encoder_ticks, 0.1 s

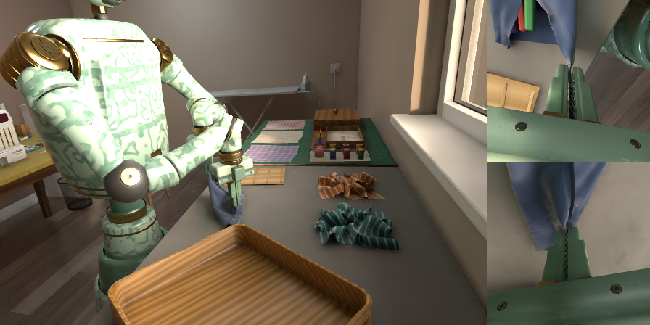R joints 38 8 -57 94 81 -133 -28, 395 -22 59, 1 0 -100, 68 73 0, 2. L joints 36 34 -68 134 96 -138 58, 260 119 97, -1 0 -100, -97 -23 1, 4. Torso joints 369. Base. Camera 670 -792 454, -28 90 -33, 96 27 -8
2484,2138,1404,3122,2969,535,1729,2,2453,2436,1275,3569,3135,480,2703,4,369,0,0,2048

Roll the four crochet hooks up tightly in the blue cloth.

2468,2164,1417,3183,3018,471,1834,0,2453,2428,1269,3561,3130,478,2712,6,370,0,0,2048
